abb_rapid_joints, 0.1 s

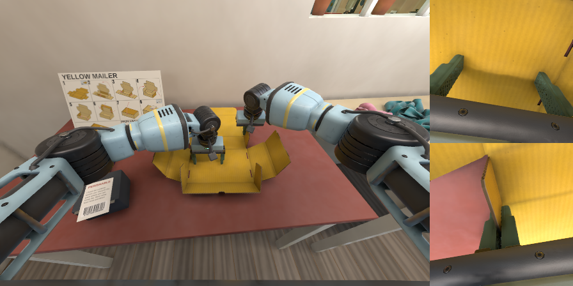R joints 115 14 -95 52 82 -72 38, 705 -142 50, 22 1 -97, -2 100 0, 3. L joints 108 11 -90 73 -101 85 -117, 565 28 15, 1 0 -100, -1 100 0, 99. Torso joints 369. Base. Head 0 46. Camera 207 0 492, 69 0 -72, 0 -100 0
T_ROB_R: MoveAbsJ [115.2,14.4,-94.8,52.0,82.1,-72.3,38.3], vmax, fine, tool0;
T_ROB_R: g_MoveTo 3.0;
T_ROB_L: MoveAbsJ [108.3,10.7,-89.5,72.8,-100.7,85.1,-116.8], vmax, fine, tool0;
T_ROB_L: g_MoveTo 99.5;
Set_torso [369.4];
Set_base [0.0,0.0,0.0];
Set_head [0.1,46.0];

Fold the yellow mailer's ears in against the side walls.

T_ROB_R: MoveAbsJ [116.8,18.7,-93.8,61.7,83.2,-76.3,42.6], vmax, fine, tool0;
T_ROB_R: g_MoveTo 4.1;
T_ROB_L: MoveAbsJ [107.6,9.4,-91.0,70.9,-101.5,85.6,-117.0], vmax, fine, tool0;
T_ROB_L: g_MoveTo 100.1;
Set_base [-0.1,-0.1,0.0];
Set_head [0.0,46.0];
